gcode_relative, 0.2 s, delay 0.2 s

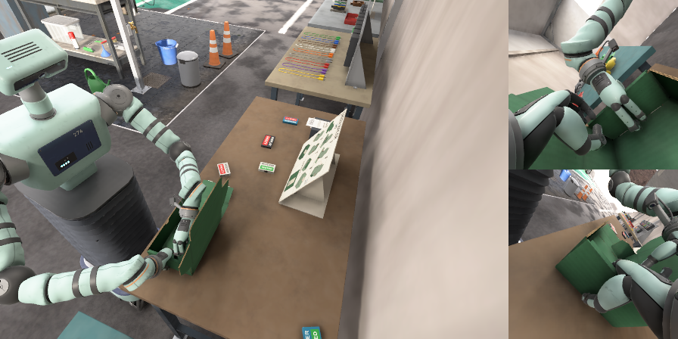R 536 -89 814, 8 5 -100, -12 99 4, 5, tips 14 32 103, 19 48 104, 4 52 103. L 575 -50 886, 15 -28 -95, -31 90 -31, 4, tips 14 -27 91, 16 -51 92, 6 -37 60. Base. Camera 942 -302 1695, -31 62 -72, 88 48 4

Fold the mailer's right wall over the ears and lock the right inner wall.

T1 G91 G1 X0.0 Y0.0 Z0.0 A0.0 B0.0 C0.0 S0.0
T1 M100 (thumb) -0.2 1.2 0.1
T1 M100 (index) -0.7 -0.9 0.2
T2 G91 G1 X-26.4 Y38.7 Z5.7 A-0.9 B-0.5 C-0.6 S25.8
T2 M100 (thumb) 0.4 0.2 -0.9
